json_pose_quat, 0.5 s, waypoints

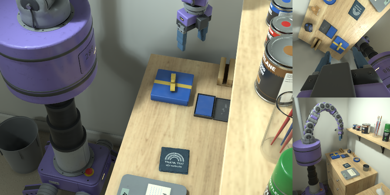R 502 32 373, 0 0 -100, -65 -76 0, 71. Camera 604 -936 1212, -16 63 -76, 97 25 0
{"arm": {"position": [0.502, 0.032, 0.373], "rotation": [0.001, -0.938, 0.346, -0.001], "gripper": 0.071}}

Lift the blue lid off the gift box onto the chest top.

{"arm": {"position": [0.494, 0.051, 0.334], "rotation": [0.000, -0.917, 0.399, -0.001], "gripper": 0.067}}
